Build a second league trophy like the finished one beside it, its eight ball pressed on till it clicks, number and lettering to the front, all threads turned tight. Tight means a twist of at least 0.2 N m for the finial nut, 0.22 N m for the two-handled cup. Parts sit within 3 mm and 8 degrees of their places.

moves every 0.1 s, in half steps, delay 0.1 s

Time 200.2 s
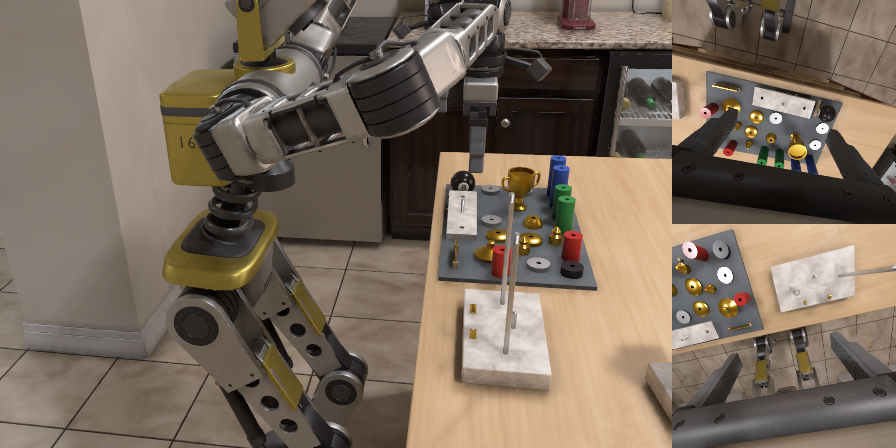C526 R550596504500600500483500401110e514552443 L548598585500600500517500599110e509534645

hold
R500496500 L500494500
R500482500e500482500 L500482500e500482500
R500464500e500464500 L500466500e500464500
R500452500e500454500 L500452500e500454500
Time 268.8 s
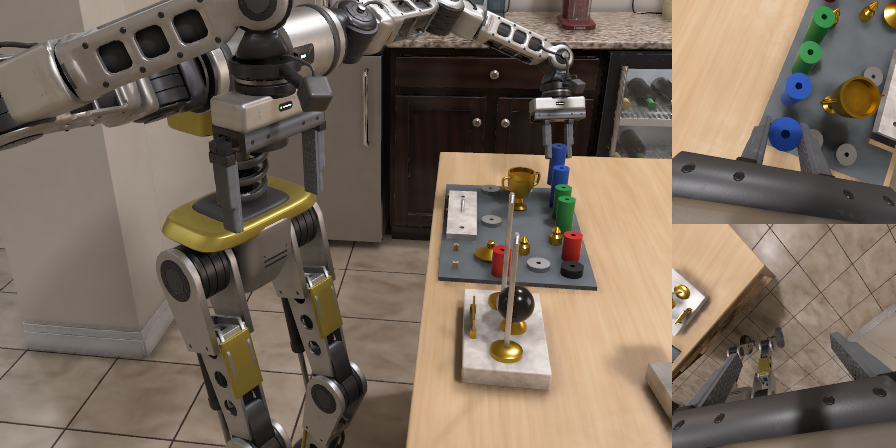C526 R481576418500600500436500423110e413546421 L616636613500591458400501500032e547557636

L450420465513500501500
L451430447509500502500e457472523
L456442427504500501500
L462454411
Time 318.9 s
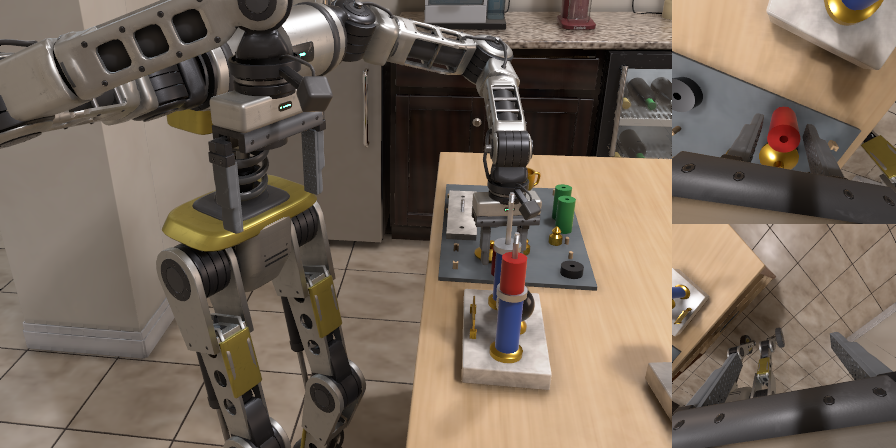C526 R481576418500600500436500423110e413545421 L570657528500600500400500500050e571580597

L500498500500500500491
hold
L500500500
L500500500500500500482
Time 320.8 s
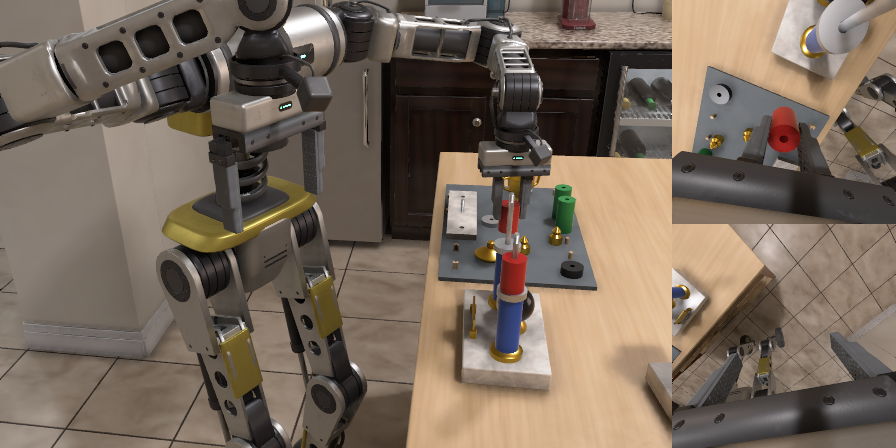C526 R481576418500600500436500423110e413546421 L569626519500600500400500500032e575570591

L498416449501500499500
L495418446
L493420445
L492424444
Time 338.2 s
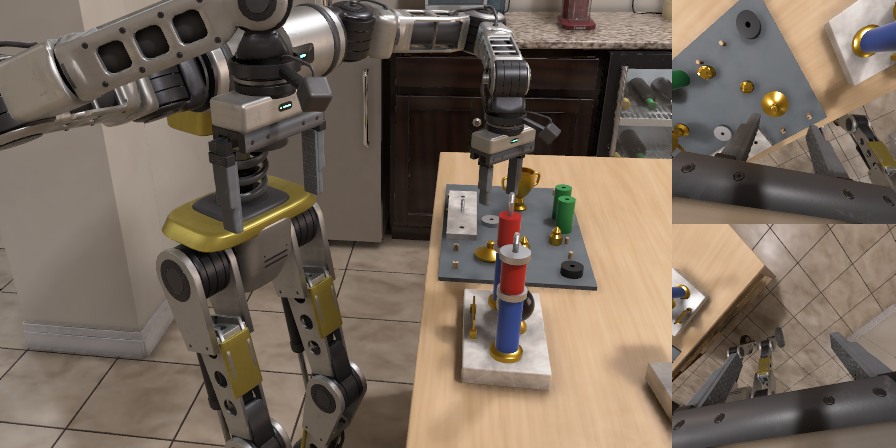C526 R481576418500600500436500423110e413546421 L569631541499600501421500439058e568568612

L518554593500474500500
L517552591500472500500
L517552591500472500500
L517554591500474497500
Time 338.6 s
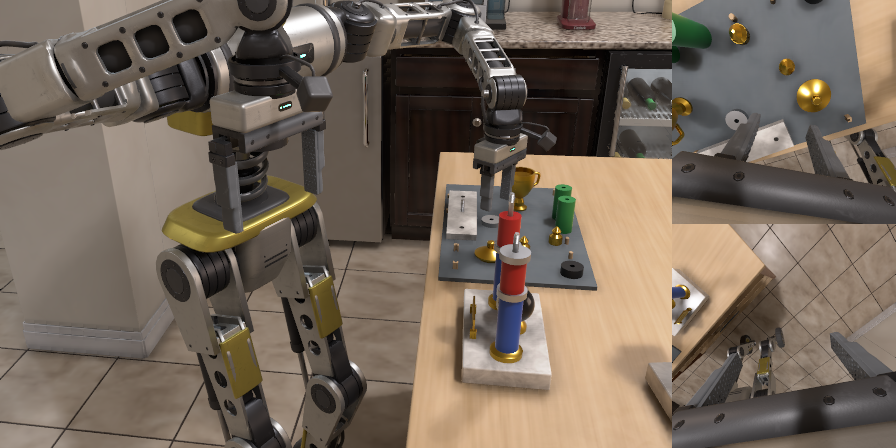C526 R481576418500600500436500423110e413546421 L573643561499600501435500424058e557565627

L514552591500474497500
L511546580499476499500
L510538566500482500500
L506522538500490500500
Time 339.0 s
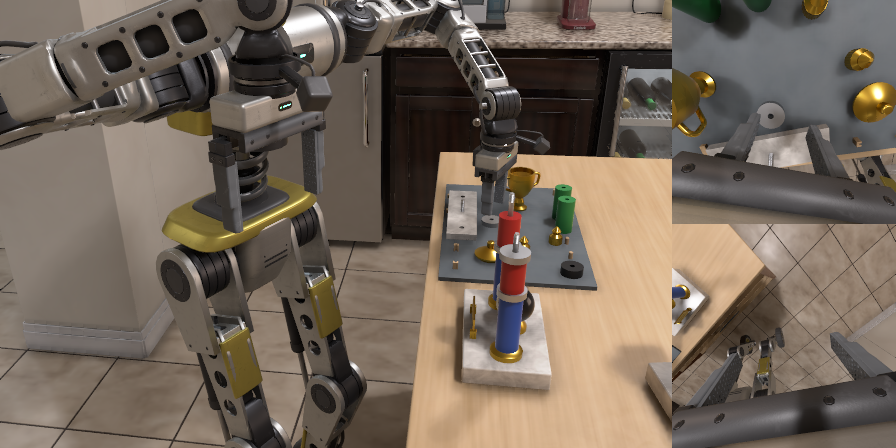C526 R481576418500600500436500423110e413546421 L575653578500600500448500414058e550560634

hold
hold
hold
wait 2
L501500499
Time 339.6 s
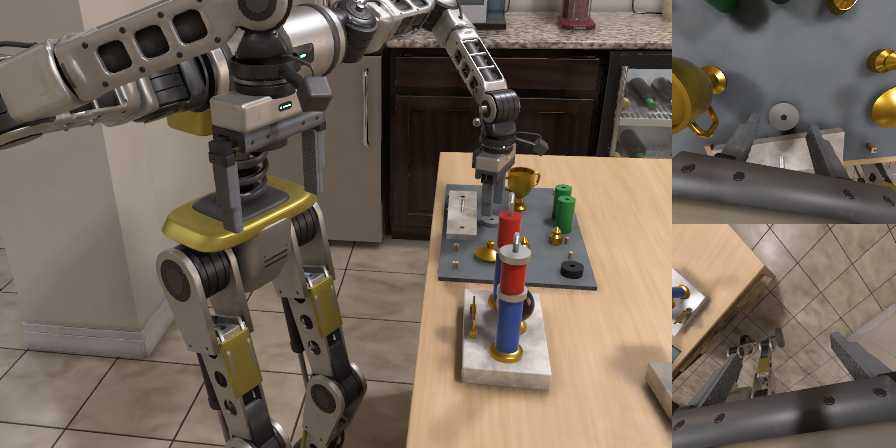C526 R481576418500600500436500423110e413546421 L576654580500600500450500414058e550560635

hold
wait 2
L500516500
L500530500
L500536500
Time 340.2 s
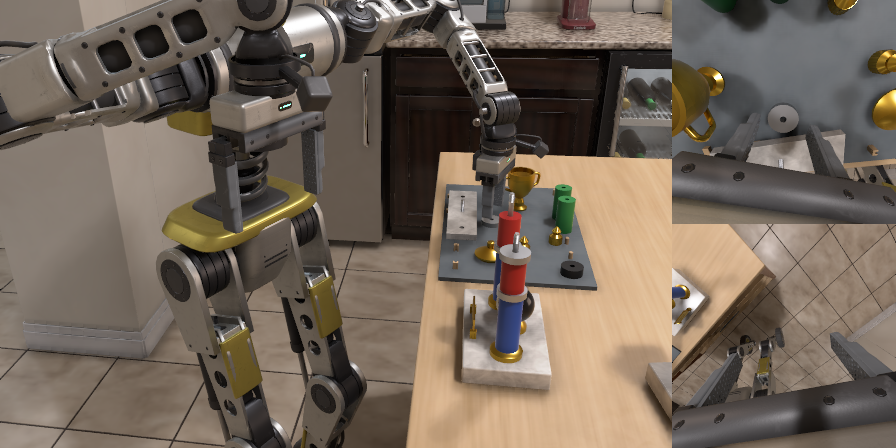C526 R481576418500600500436500423110e413546421 L576657580500600500450500414058e551561634

L500532500
L499522501501498499500
L500510500
L500502500500500500500
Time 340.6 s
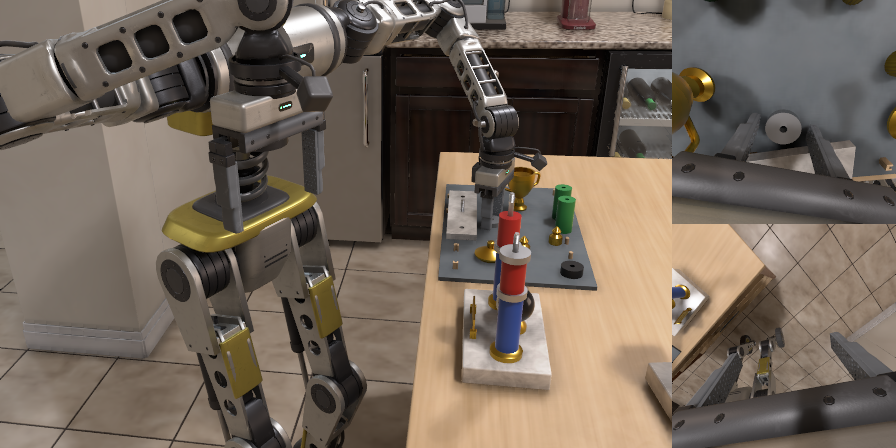C526 R481576418500600500436500423110e413546421 L576662580500600501450501413058e553563632

hold
hold
L500500500500500500491
hold
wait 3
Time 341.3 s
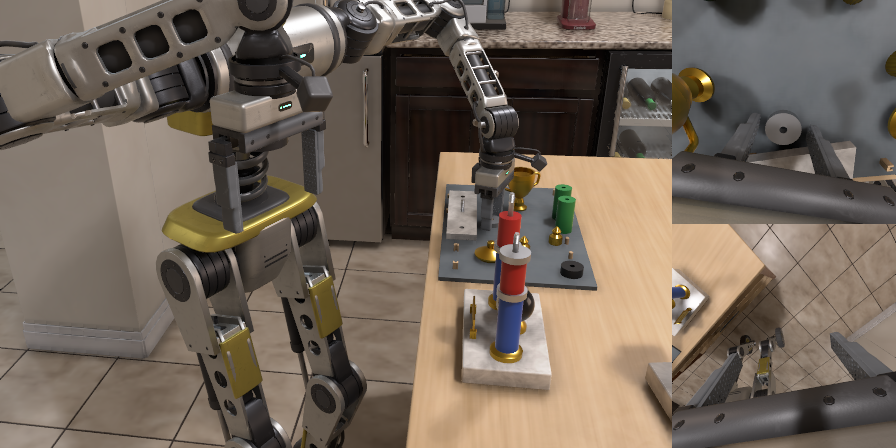C526 R481576418500600500436500423110e413546421 L576662580500600500450500413049e553563632

hold
L500500500500500500482
hold
hold
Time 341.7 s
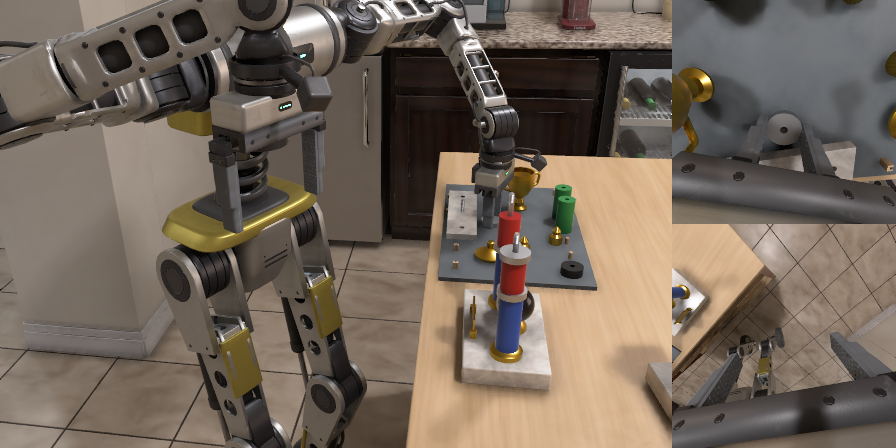C526 R481576418500600500436500423110e413546421 L576662580500600500450500413038e553563632

hold
hold
L500500500500500500490
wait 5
L500500503
hold
hold
hold
L500486500
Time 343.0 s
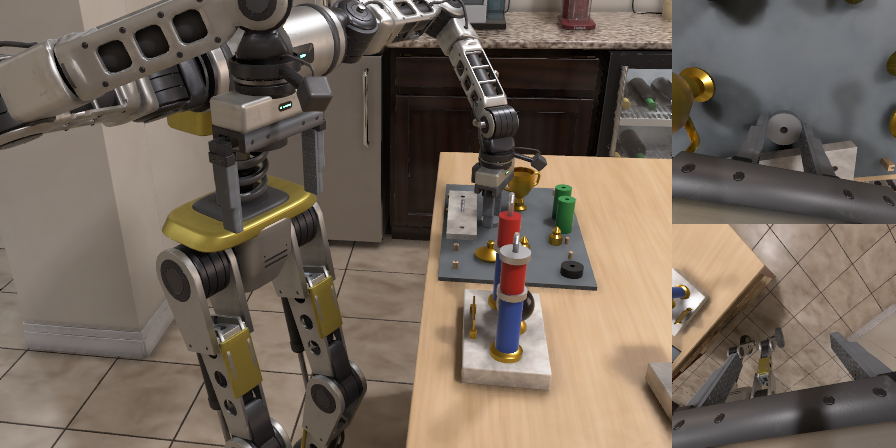C526 R481576418500600500436500423110e413546421 L576662580500600500450500413038e553563632

L498470496
L496452475
L492440449501500501500
L488434430
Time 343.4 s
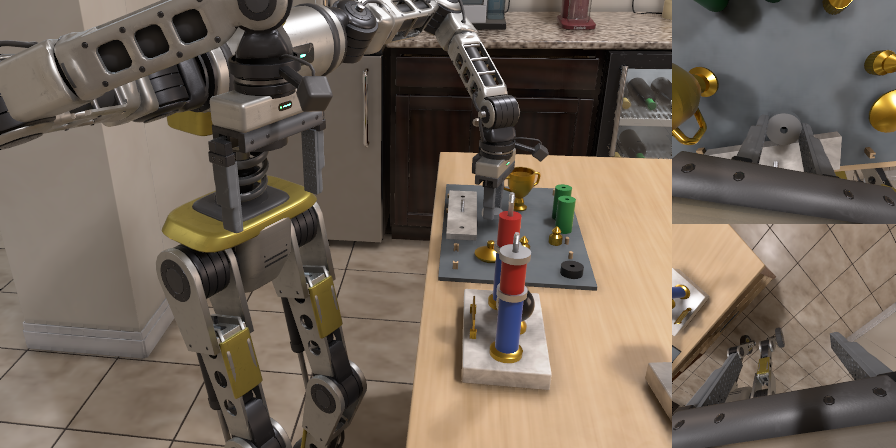C526 R481576418500600500436500423110e413546421 L575653575500600501450501413038e552561633

L487434417500500503500
L485436413500502503500
L483438412
L483440412501500501500e550512440
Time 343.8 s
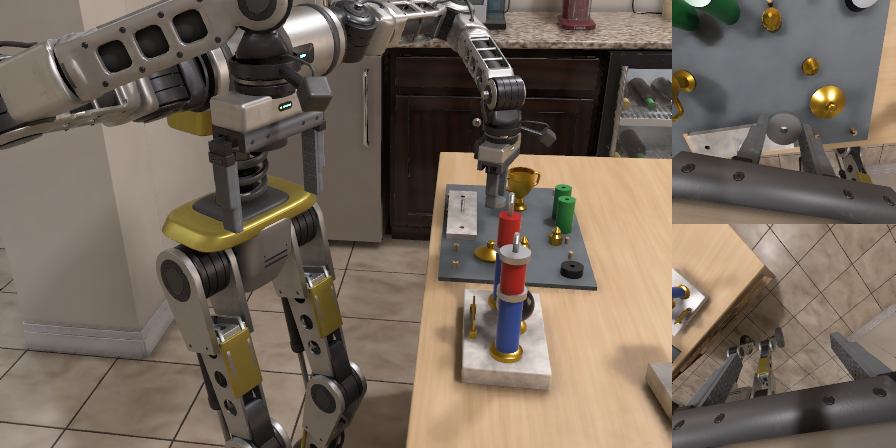C526 R481576418500600500436500423110e413546421 L572639557499600501449500414038e559566625

L483442412
L483440412
L481440412
L479440410
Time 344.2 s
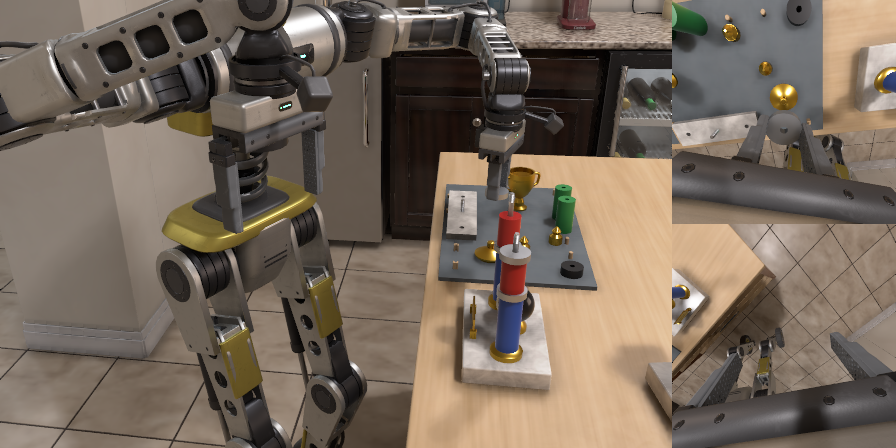C526 R481576418500600500436500423110e413546421 L568626538498600502450501414038e569567609

L478440412
L478442412499502499500
L481442412
L483444409
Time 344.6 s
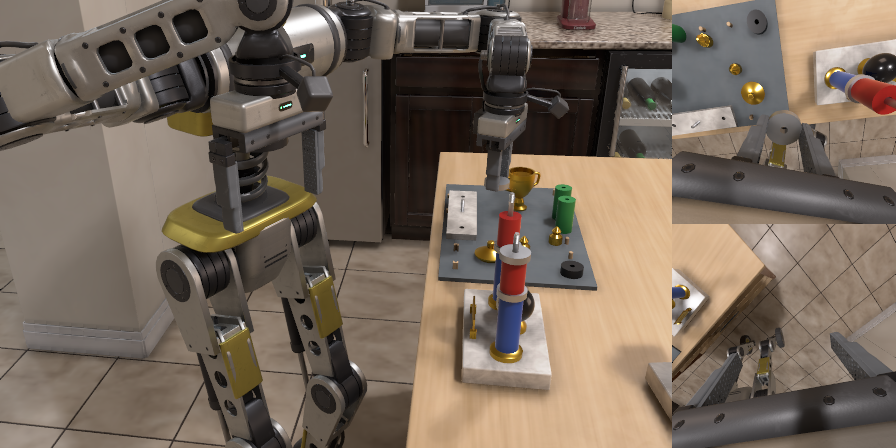C526 R481576418500600500436500423110e413546421 L563613519499600502449501414038e576565589

L488446407
L494458415499498499500
L498470431497498497500e499478434
L500484459
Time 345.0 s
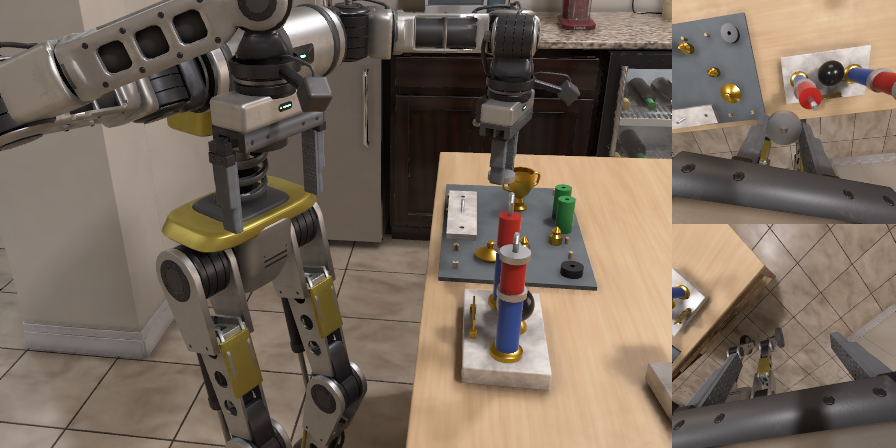C526 R481576418500600500436500423110e413546421 L561604501500600501450501414038e577561570

hold
hold
hold
hold
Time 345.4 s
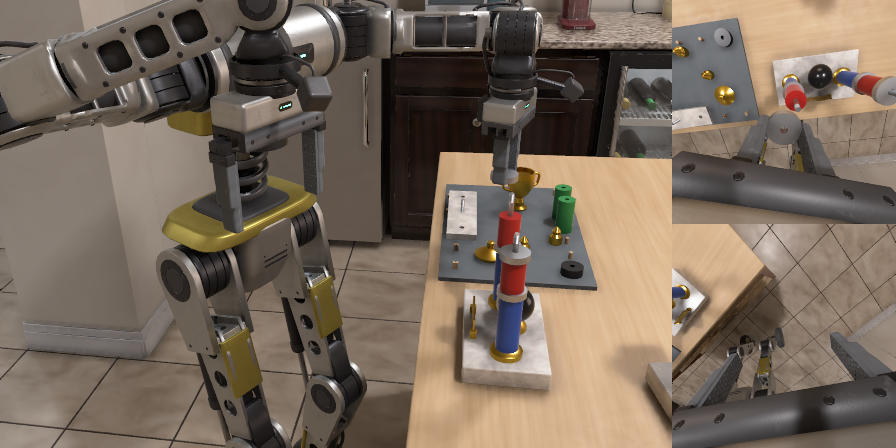C526 R481576418500600500436500423110e413546421 L561603499500600500450500414038e576560568

L505502488
L509504478
L510506477
L508506483
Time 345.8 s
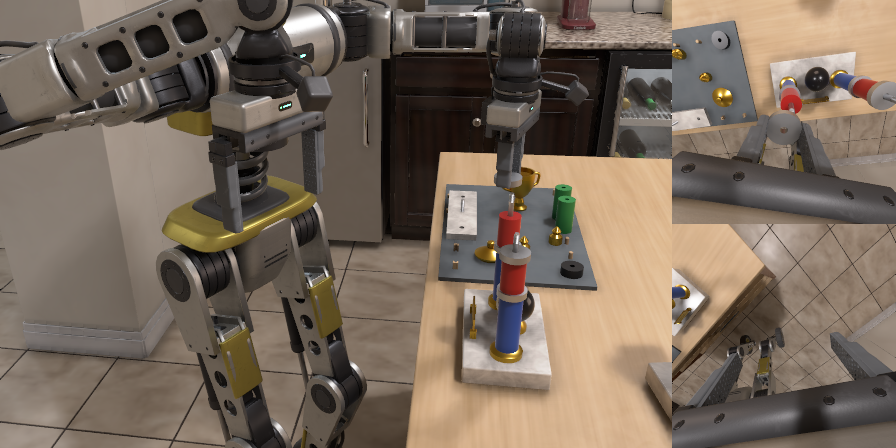C526 R481576418500600500436500423110e413546421 L562604496500600501450501414038e576560565

L505508488
L502510491
L503512494
L501512499
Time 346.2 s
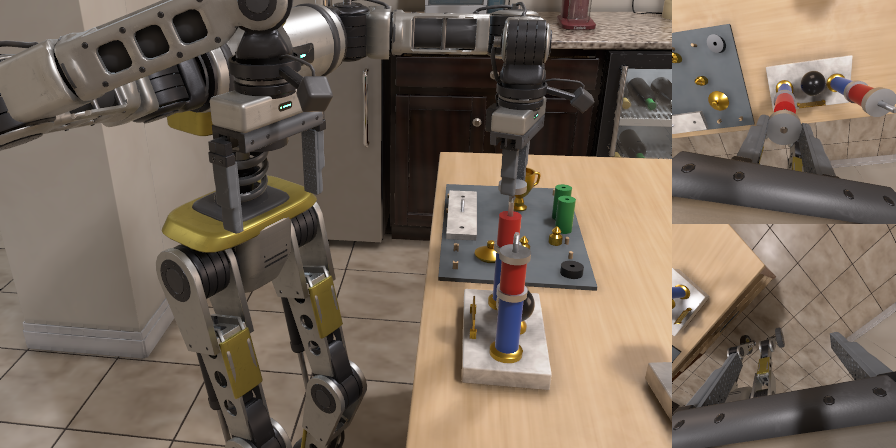C526 R481576418500600500436500423110e413546421 L563606494500600501450500414038e576561564

L500512500
L500510500
L500506500
hold
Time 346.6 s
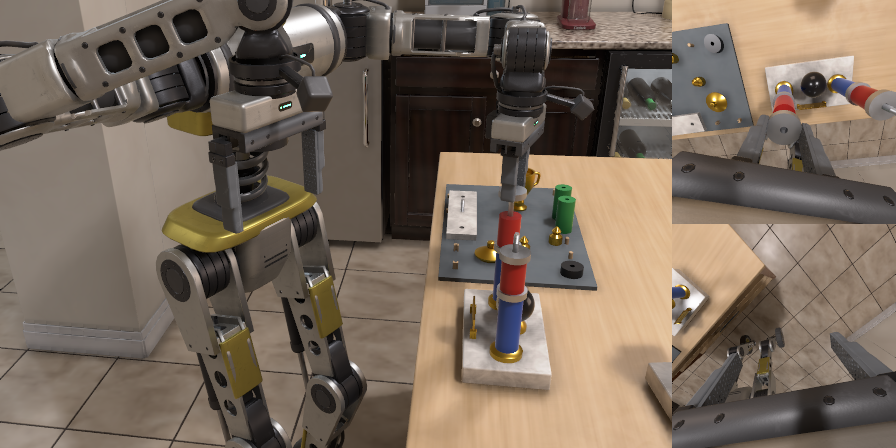C526 R481576418500600500436500423110e413546421 L563608494500600501450500414038e576562564

hold
L500516500
L500530500
L500536500
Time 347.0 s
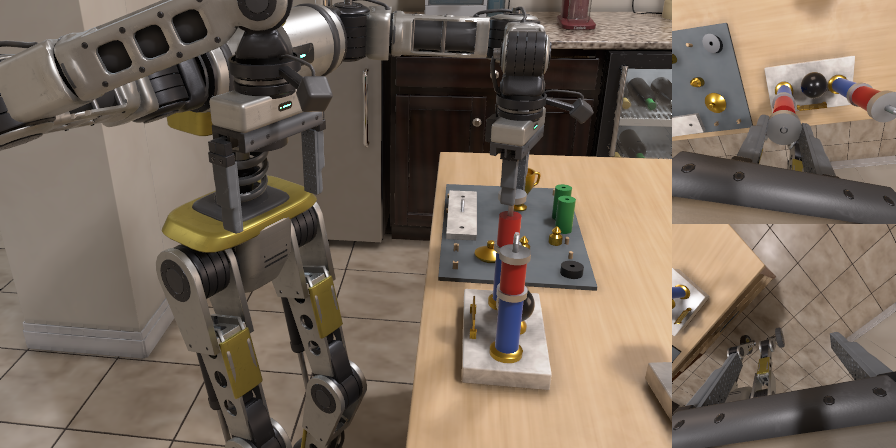C526 R481576418500600500436500423110e413546421 L563611494500600501450500414038e576564564

L500532500
L500522500
L500510500500500500515
hold
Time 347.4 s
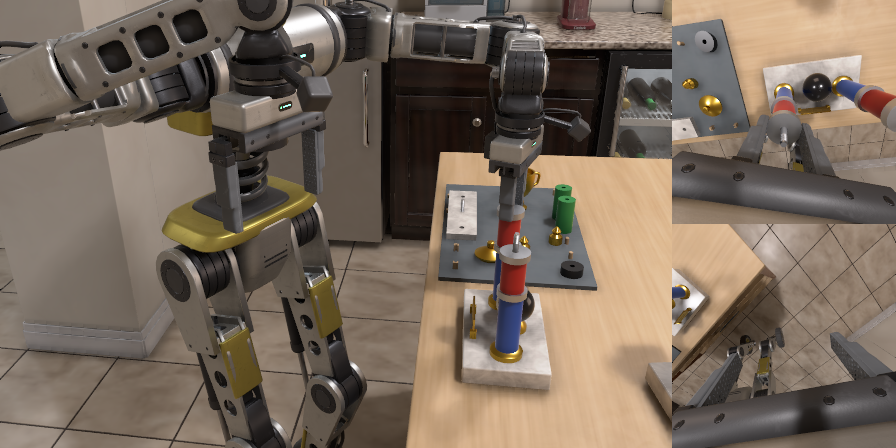C526 R481576418500600500436500423110e413546421 L563616494500600501450500414050e576566564

hold
L500500500
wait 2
L500482500
L497466503499502501500
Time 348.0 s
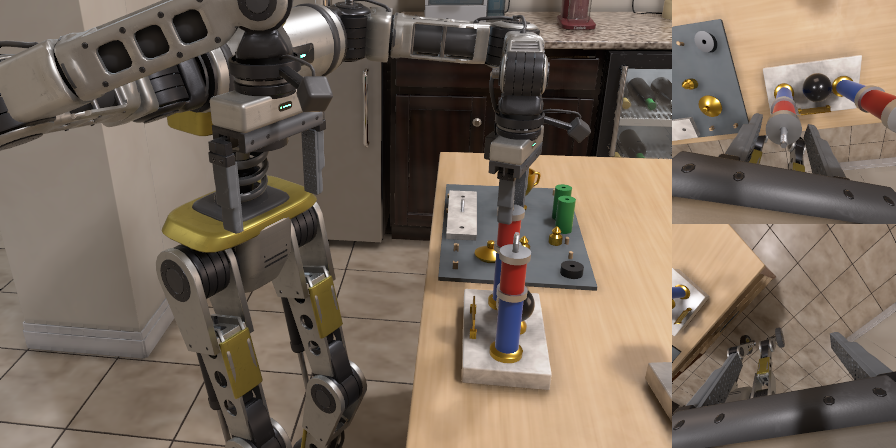C526 R481576418500600500436500423110e413546421 L563615494500600501450500414053e576566564

L488464519500512503500
L480476539501524501500
L480492560501534501500
L486508577503538503523
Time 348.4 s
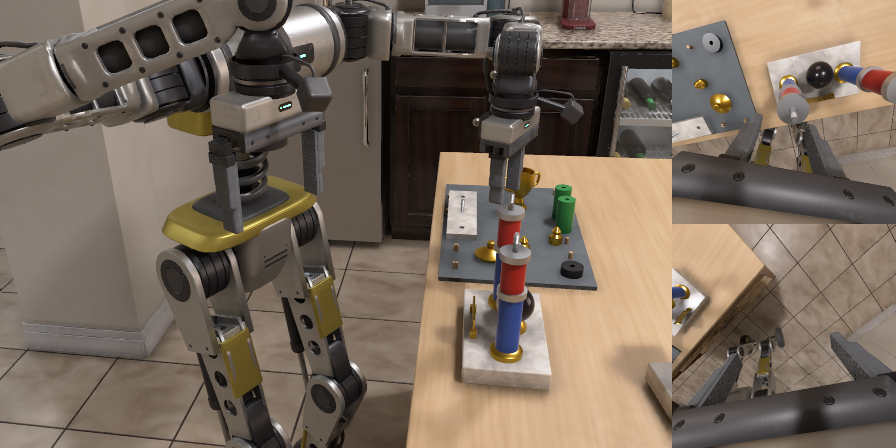C526 R481576418500600500436500423110e413546421 L560609501499600501437500423053e577564571

L498528588503538503500
L510544593501536501500
L518554593501534501500
L524558590501534501500
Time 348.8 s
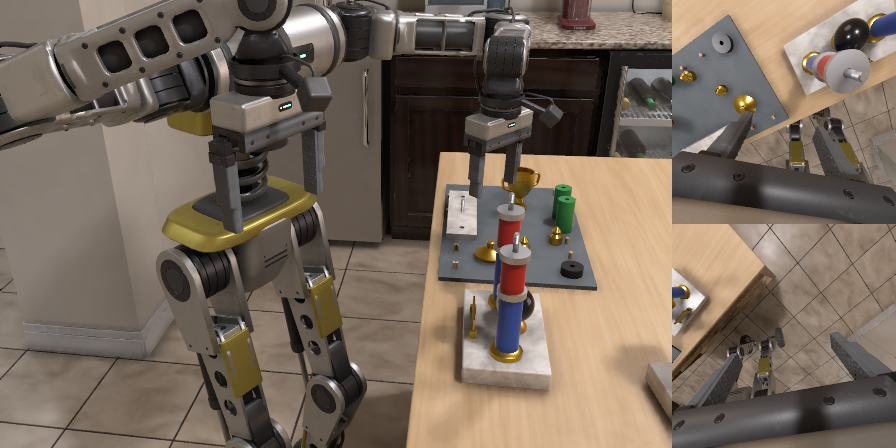C526 R481576418500600500436500423110e413546421 L562618521498600502418500443076e575567590

L526560589501534501500
L526560589503532500500
L524558590503532500500
L519556591503534500500
